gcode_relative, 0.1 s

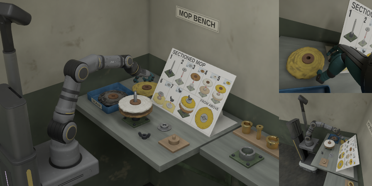R 610 130 94, 21 38 -90, 87 -50 -1, 37, tips 13 5 95, 13 74 96, 5 37 62. Base. Camera -678 -1549 1180, 53 70 -48, 79 -61 -2

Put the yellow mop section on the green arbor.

G91 G1 X14.4 Y11.9 Z-10.0 A0.0 B0.0 C0.0 S36.8
